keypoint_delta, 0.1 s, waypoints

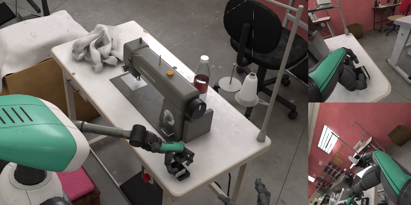R 278 1003 717, -39 -1 92, 92 -8 39, 96, tips 15 -12 123, 21 106 124, 4 106 125, -13 107 122, -28 104 102. L 153 1278 1002, 38 85 -37, -86 17 -49, 20, tips 17 -22 106, 17 -71 108, 6 -43 74, -10 -40 66, -21 -39 59. Camera 1315, 3 69 73, 100 -4 0

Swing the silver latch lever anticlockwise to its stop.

R500500500 L508498488501499501493502497t500500500i500500500m500500500r500500500l500500500
